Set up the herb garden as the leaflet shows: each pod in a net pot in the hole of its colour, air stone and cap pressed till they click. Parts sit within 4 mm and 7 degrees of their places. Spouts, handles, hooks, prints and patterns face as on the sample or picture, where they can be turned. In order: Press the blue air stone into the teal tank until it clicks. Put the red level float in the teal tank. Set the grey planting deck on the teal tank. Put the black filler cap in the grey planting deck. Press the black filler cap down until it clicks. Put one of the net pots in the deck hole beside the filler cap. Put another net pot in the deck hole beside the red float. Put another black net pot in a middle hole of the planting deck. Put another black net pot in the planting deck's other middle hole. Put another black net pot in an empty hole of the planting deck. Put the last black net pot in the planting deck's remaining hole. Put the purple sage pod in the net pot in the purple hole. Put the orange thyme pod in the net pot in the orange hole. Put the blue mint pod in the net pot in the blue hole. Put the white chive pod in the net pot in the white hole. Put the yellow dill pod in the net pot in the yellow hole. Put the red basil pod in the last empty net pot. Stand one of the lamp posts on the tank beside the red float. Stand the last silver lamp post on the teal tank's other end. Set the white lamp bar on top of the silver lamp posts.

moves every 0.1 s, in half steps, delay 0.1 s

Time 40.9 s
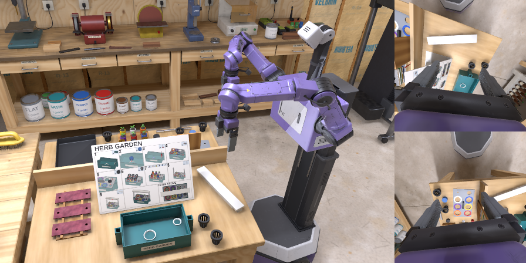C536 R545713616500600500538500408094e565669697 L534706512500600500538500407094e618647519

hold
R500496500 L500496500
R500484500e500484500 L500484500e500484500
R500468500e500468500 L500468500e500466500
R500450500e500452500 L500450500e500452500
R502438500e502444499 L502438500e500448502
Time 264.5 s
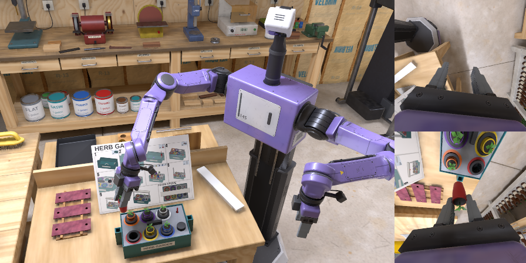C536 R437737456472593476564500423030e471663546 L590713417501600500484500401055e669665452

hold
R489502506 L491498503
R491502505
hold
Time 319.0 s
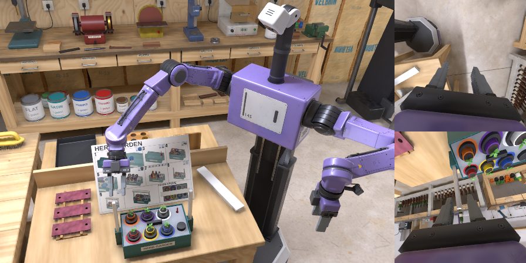C536 R434733462509573432599500513034e480647547 L605713423500600500492500400055e679665462

R595558574526588495500
R602548583529588492500e508452537
R608536584526588488500e495466539
R614522586523586486500e513470517
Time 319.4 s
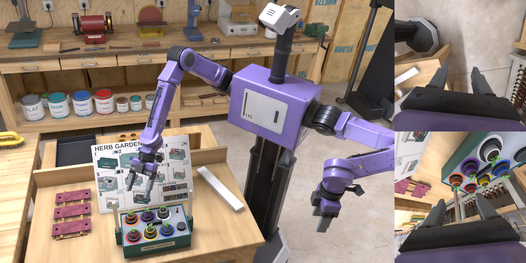C536 R452743476476583450590499456070e487633551 L606713423500600500492500400055e679665462

R615514584521586485500
R619510582518586483500
R620506580517586480500
R621504578513586478500
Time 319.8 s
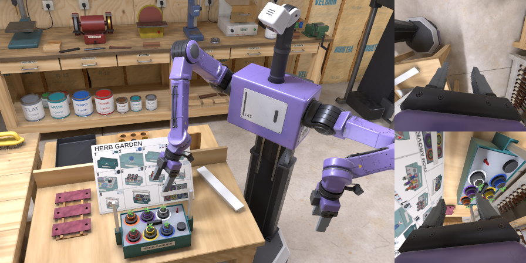C536 R470745489465590473561499420070e491628552 L605713423500600500492500400055e679664462

R620504580510586476500
R623506579506586475500
R625506576501586475500e506494501
R627508572498588476500e503496502
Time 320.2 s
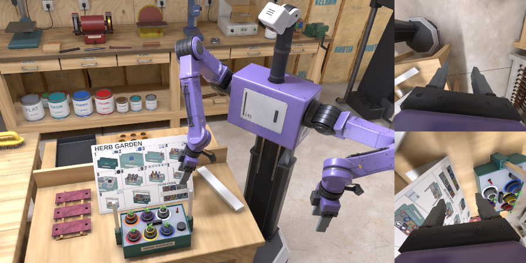C536 R494746505471596498506500400070e495625552 L605713423500600500492500400055e679664462

R626512570495588474500e503496502
R624518569492588474500e503500499
R624524566488586477500
R618532560486584480500
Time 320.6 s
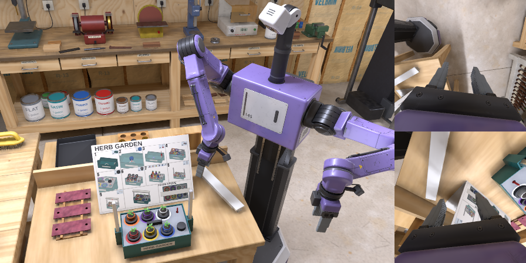C536 R514748517485599506460500408070e496624552 L606713423500600500492500400055e679664462

R610540553485578482500
R582546538488558486500
R554550523492536490500e568510445
R524538510497518493500e550512460
